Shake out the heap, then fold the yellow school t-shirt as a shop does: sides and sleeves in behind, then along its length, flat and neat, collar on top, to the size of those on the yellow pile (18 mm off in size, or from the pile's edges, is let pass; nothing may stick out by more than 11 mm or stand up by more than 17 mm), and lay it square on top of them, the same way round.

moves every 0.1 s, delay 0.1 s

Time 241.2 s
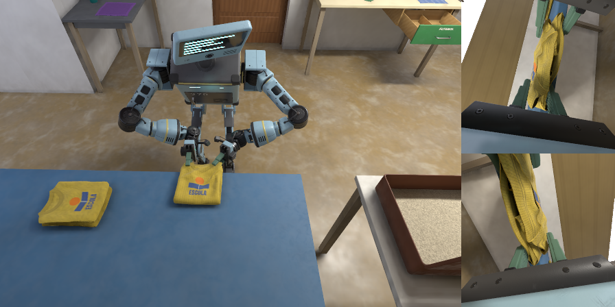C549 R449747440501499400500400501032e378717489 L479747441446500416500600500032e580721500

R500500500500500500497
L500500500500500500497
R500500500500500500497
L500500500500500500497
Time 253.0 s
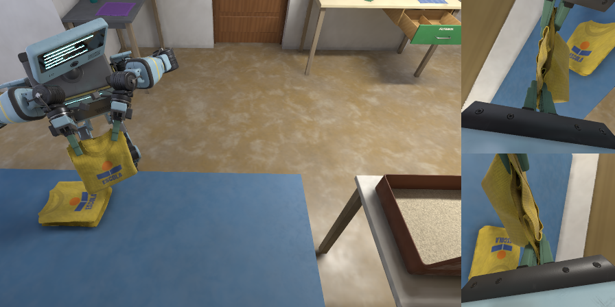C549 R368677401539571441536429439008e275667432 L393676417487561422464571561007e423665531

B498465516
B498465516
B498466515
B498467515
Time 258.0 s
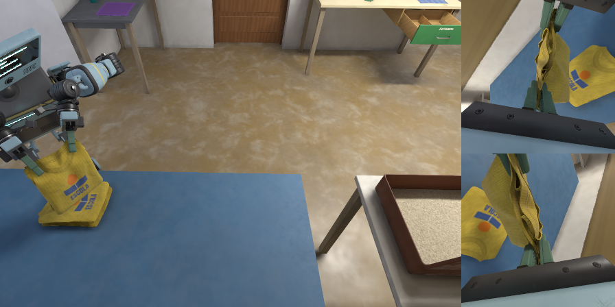C549 R344679381558571460556429457008e242670391 L361677405517561423444571543007e364665521

R513503497500487500500 L501503504499487500500e500503495
R513504497500487500500 L501503503499487500500e500504494
R513504497499487500500 L501503503500487500500e499504492
R513507497499486499500 L501507502500486500500
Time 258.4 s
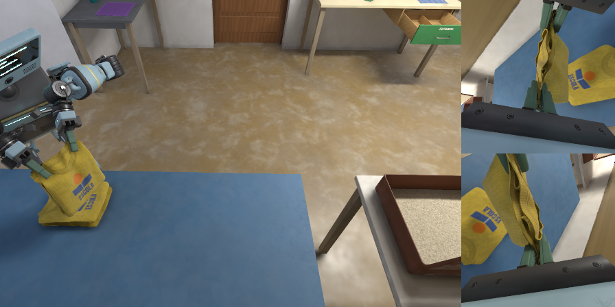C549 R349680379564571471563430467008e244673391 L362679406530560426437571532007e364666519

R514511498500486499500 L500510501500486500500
R514512498500487499500 L500512501500486499500e496503488
R514512499500487500500 L501512501500486499500e497508485
R514511499500486500500 L501512501500486500500
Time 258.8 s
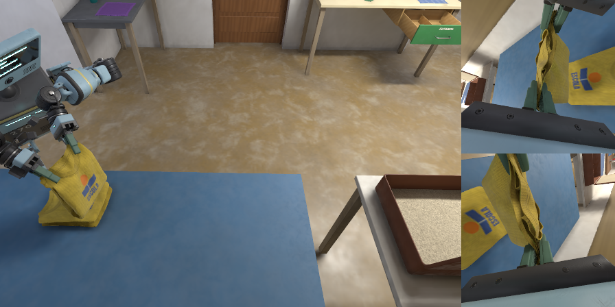C549 R356685378570570486568429483008e247678391 L362683407547560436432572517007e362667514

R514511499499486499500 L500511501500487500500
R514512499499486499500 L499512501500487499500
R513511498500488499500 L500511501500487499500
R508507499500492499500 L500507500500492500500
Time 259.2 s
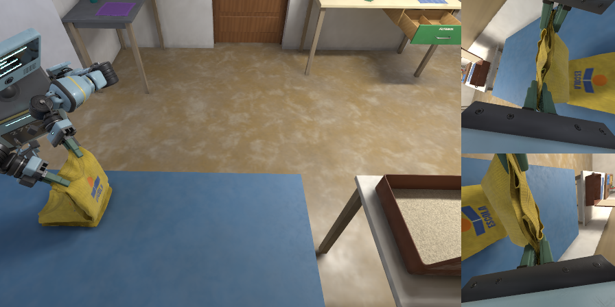C549 R363690378572570501570428498008e254682394 L362689408560559446431572503007e360668508

hold
R500499500499500500500 L500500501
hold
hold
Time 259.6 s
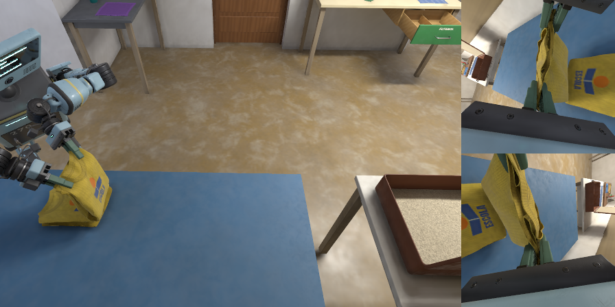C549 R364691377572569504569428501008e257683396 L362690408562560449431572500007e359668506

hold
hold
hold
hold
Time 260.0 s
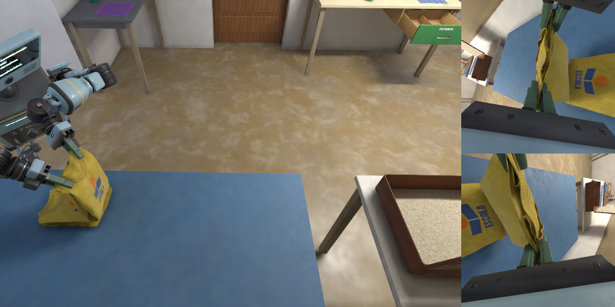C549 R364691377572569504569428501008e257683396 L362690408562560449431572500007e359668506

L500500500499499500500
hold
L500500500500500500500
hold
hold
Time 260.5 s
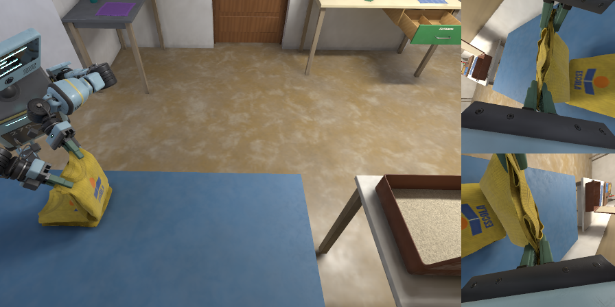C549 R364691377572569504569428501008e257683396 L362690408562559449431572499007e359668506

hold
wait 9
R501502502500503500500 L505502502500503500500
R503504504500506500500 L510504504500507500500
R504505505500508500500 L512505505500508500500
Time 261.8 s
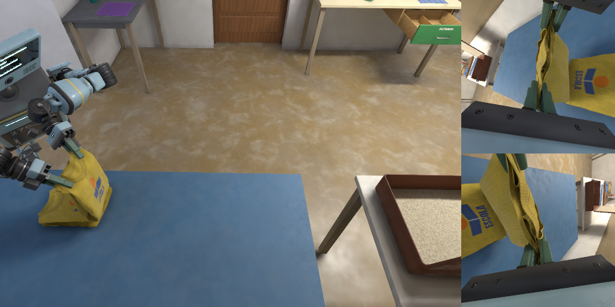C549 R364691378572569503569428499008e256683396 L363690408561559448431572501007e360669507

R503504504500507500500 L511504504499507500500
R501506502500504500500 L506505502499504500500
R500508501 L501508501
R500508500 L500509501
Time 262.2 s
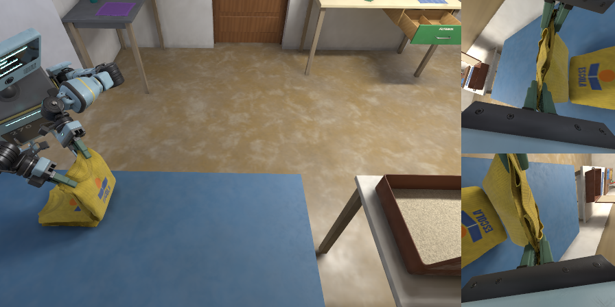C549 R365693379572569496569428493008e255684395 L367692410556559442431572507007e364672513

R499508500 L499508501
R495506501 L494506500
R490504500499499498500e484503487 L489504500500499498500
R487502499499498497500 L486502499500498497500e494493493
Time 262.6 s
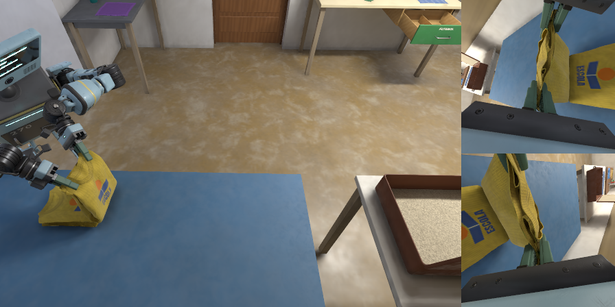C549 R365697380572569496569428493008e254687393 L366696410556559442431572507007e365674513

R486503499500498498500 L484503499500498498500
R485506499500498497500 L482506500500498497500
R483512499500497496500 L480513500500498496500
R481514498500497496500 L478514499499497496500
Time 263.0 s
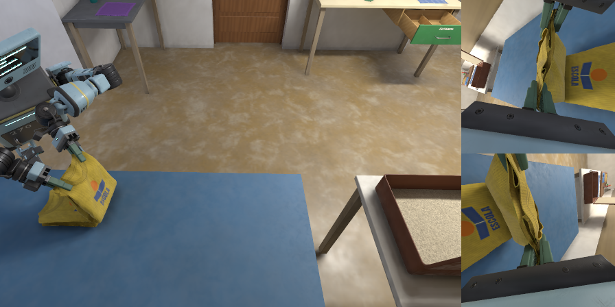C549 R359698379575567497566425495008e245689386 L361697410559557443434575506007e362672509

R480514499500497495500 L477514499499497496500
R477518500500497495500 L475518499500497495500
R474523499500497495500 L472524499500497495500
R473526499500497494500 L469526499500497494500
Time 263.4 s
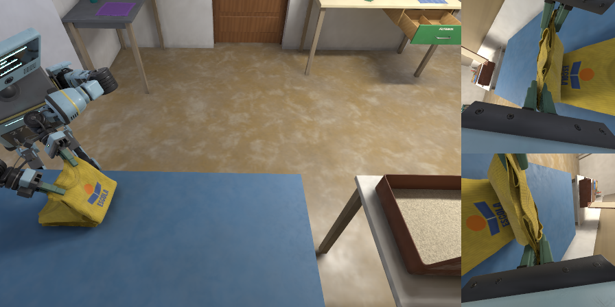C549 R351705379579561500561421497008e233697379 L351703409565552445439579503007e358673501

R475524499500497494500 L472524499500498495500e483505476
R485514500 L483514500500499497500
L495505501
R501500501 L500501501
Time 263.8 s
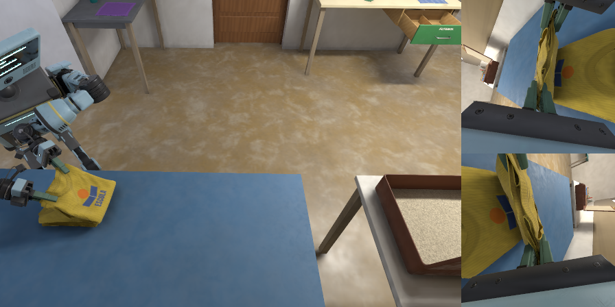C549 R339715378584554503554416499008e219706375 L338714408571547448446584501007e352675492

hold
hold
hold
hold
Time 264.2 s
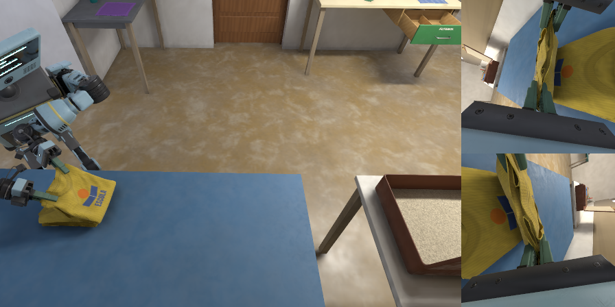C549 R340715379584555503555416499008e219706375 L338714409571547448446584501007e352675492

R491498499499499499500 L490498499499499499500
R482496498499498498500 L481496499499498498500
R482497498500498498500 L480497499500498498500
R487500499500499498500 L485500499500498498500
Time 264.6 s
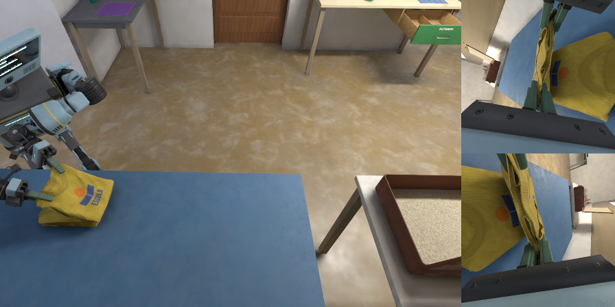C549 R336714378584553504553415501008e215706375 L334714408573546449447585500007e349675489

R490502500 L489502499
R490501500500499499500 L490501500
R493500500 L493500500500500499500
hold
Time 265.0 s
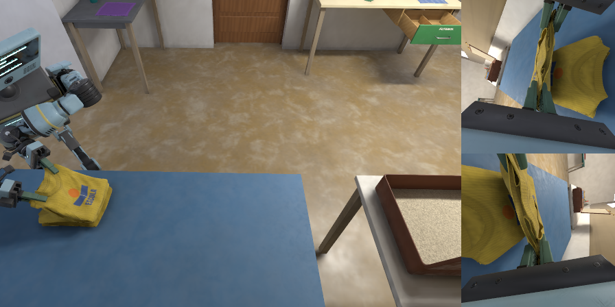C549 R330715378585552506552414501008e210707374 L328714408574544450448586499007e345675485

hold
hold
hold
hold
R493511499500501498500 L494512500500501498500
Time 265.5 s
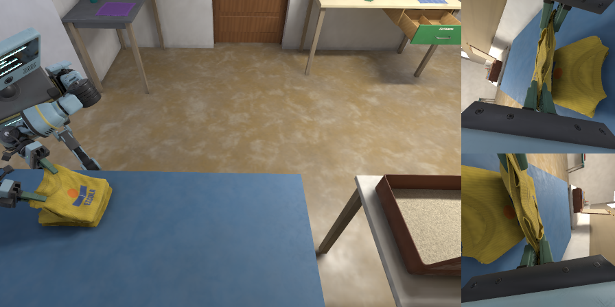C549 R330715378585552506552414501008e209707374 L328714408575544450449586499007e345675485

R486523499500502496500 L487524500500502496500e491509489
R483530499500502495500 L484530499500502496500e489511487
R485529500500501495500 L486529499500501496500
R489526500500501496500 L490526500500501496500
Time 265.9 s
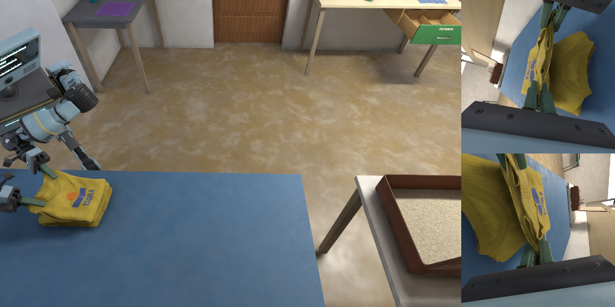C549 R324725377588547503547412500008e202713374 L323724408575540448453588501007e342679481

R492520500500501497500e487508502 L493520500
R496511500e493501500 L496511500
Re498500500
hold
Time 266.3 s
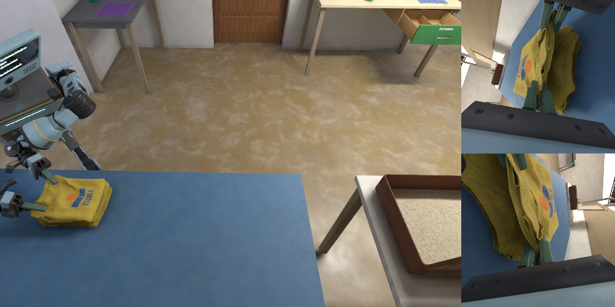C549 R322732377590544502544410499008e196716375 L320731408576538448456590501007e338684477

R500500500
L500501500500500499500
hold
hold
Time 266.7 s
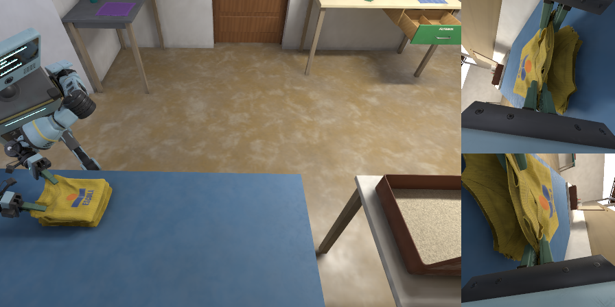C549 R322732377590544503544410499008e196716375 L320731408576538448456590501007e338684477

hold
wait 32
R507491500500500501500 L507490500500500501500
R514482500500500503500 L514481500500500503500
R517478501500499503500 L517478501499499504500
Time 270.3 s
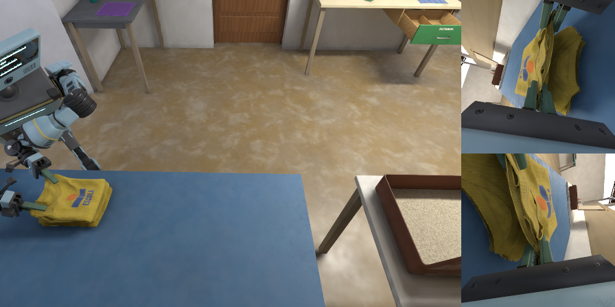C549 R323731377590544502544410499008e197716375 L321730407576538448456590501007e339683478

R517478501500499503500 L517478501500499503500e512486514
R519477500499500504500 L520477500500500504500e515485518
R523475501499501505500 L524475501500501505500e518486522
R525475502500502506500 L526475502500501505500
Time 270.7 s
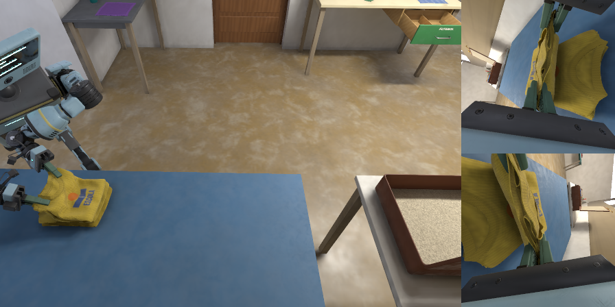C549 R332719378586550503550414500008e208710374 L331718408573544448449586501007e346677485

R525475501500502506500 L526474501500501505500
R526474501500501505500 L529474501500501505500
R528476501500501505500 L531475501500501506500
R530476501500502506500 L532475502500502506500
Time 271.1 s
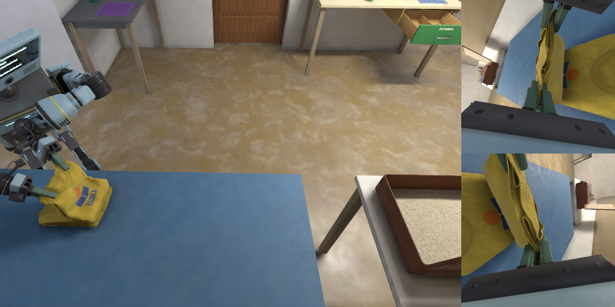C549 R343708378582558502558418498008e223702376 L343707408568550447442582502007e354673495

R530476501500502506500 L531476502500502505500
R527479502500502505500 L530479501500501505500e510494520
R524484501500502505500 L527484501500501505500
R523486500500502506500 L525485501500502505500
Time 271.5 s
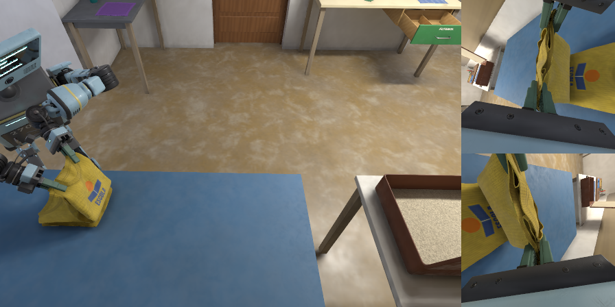C549 R354699379577564500564423496008e240692383 L355698409563555445436577504007e360671505

R523487500499502505500 L524486501500502506500
R519489501499501503500 L521489501
R514492500 L515493500
R507496499 L507496499
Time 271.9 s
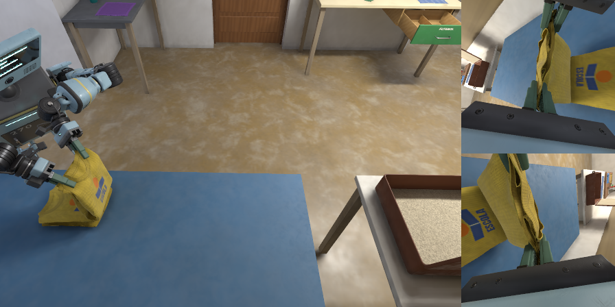C549 R365693380572569498569428495008e254685394 L366692410557559444431572505007e363671511

hold
hold
hold
hold
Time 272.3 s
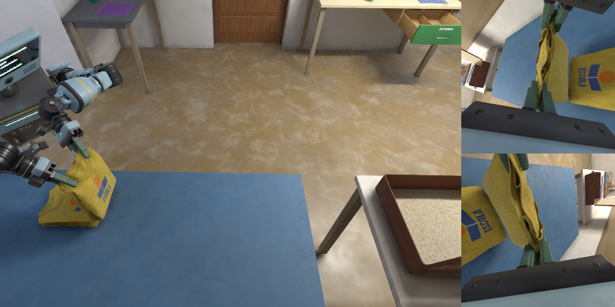C549 R366692379572569498569428495008e257684396 L367691409558559444431572505007e363671512

hold
hold
hold
hold
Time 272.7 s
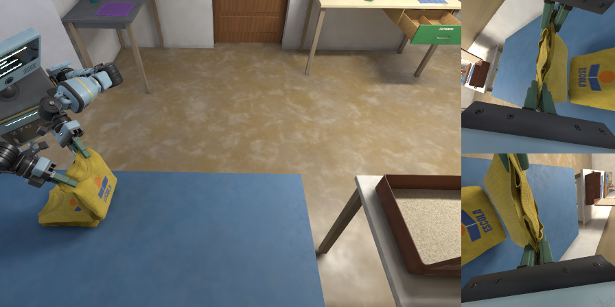C549 R366692379572569498569428495008e256684396 L367691410558559444431572505007e363671512

hold
hold
R500504500500501501500 L500504500
R500507500 L500508500500501501500
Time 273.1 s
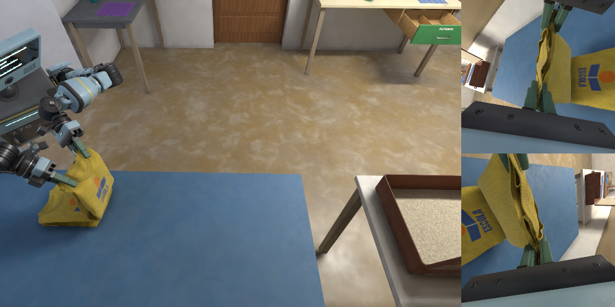C549 R366693379572569498569428495008e256684396 L367691409558559444431572505007e363671512

R500509500500501500500 L501510500
R497509500 L499509500500501500500
R488508499500500498500e483507484 L488508500500500498500
R480507499500498496500e472510477 L478507500500498496500
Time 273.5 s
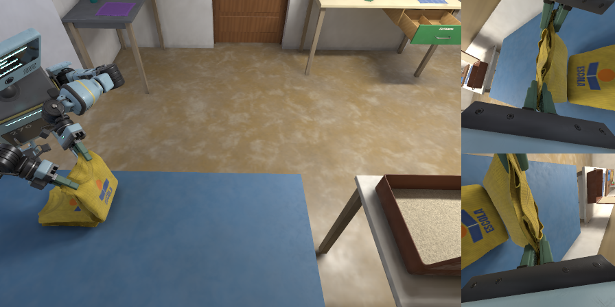C549 R365697379572569497569428494008e255686394 L366696410557559443431572506007e364673512

R477509499500498495500e468512476 L474509499500498496500
R479513499500498496500 L477513499500498496500
R481514500500498496500 L479514500500498496500
R480512500500498495500 L478512500499498495500e491497487
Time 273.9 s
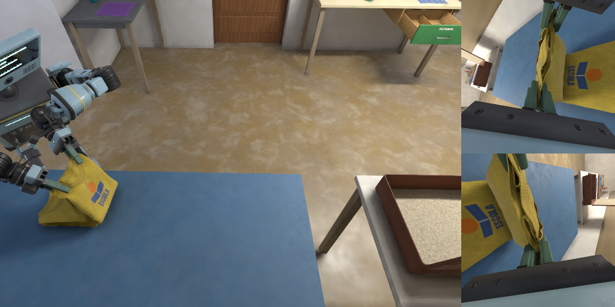C549 R356701379577564498564423496008e242691384 L356700409563555445436577504007e361673507

R476518500500498495500 L475519500499499495500e489500483
R474523499500498495500 L472523499500499495500
R473525499500498495500 L471526499500499495500
R473526499500499495500 L471526499500499495500
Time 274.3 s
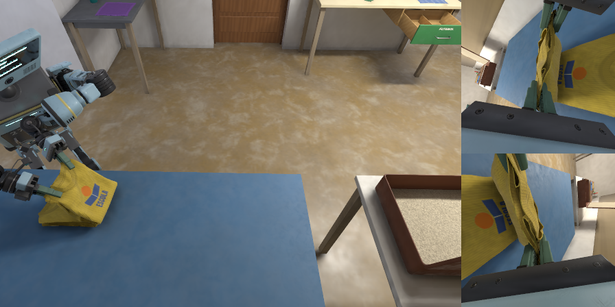C549 R345710379582558500558418498008e228700378 L345709409568550446442582503007e357673499

R474525499500499495500 L473525499500499495500
R476524499500499495500 L475524499500499495500
R477523499500499495500e469514498 L476524499500499496500e481509479
R478523499500499496500 L477523499500499496500
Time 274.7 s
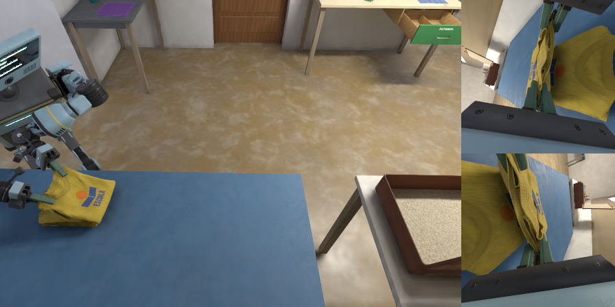C549 R334721378586551501551414498008e213709374 L333720408572544447449586502007e350678489

R482519499500499496500 L481520500500499496500
R486516499500499496500 L485516500500500496500
R488514499499499497500 L487514499500500497500
R489513499499500497500 L488513499500499497500
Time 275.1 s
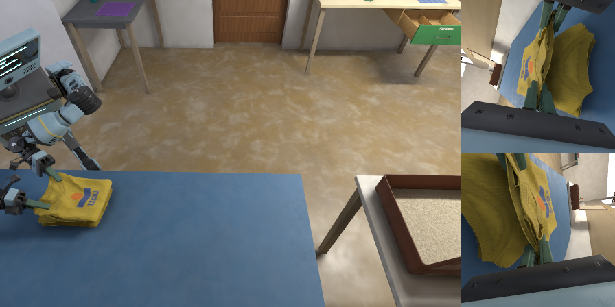C549 R326729378589546502546411499008e202714374 L325728408575540447454589501007e344682481

R493508500500500498500 L493508500
L498503500499500499500
hold
hold
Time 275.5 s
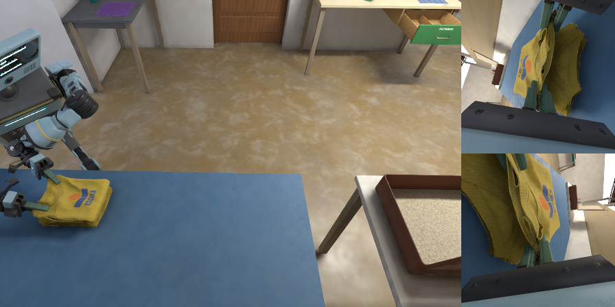C549 R324732378590544502544410499008e198716375 L323731408576537447456590500007e340685478

hold
hold
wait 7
R495505500500501499500 L497505500500501500500
R491510500500503499500 L494510500500503500500
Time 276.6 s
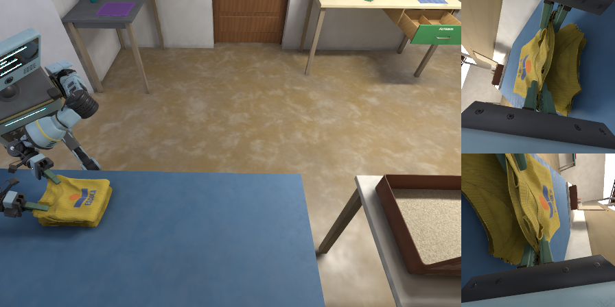C549 R324732378590544502544410499008e198716375 L323731408576537447456590500007e340685478

R492509500 L494509500
R496505500500501500500 L497505501
R497504500 L498504501500501500500
R497504500 L498504500
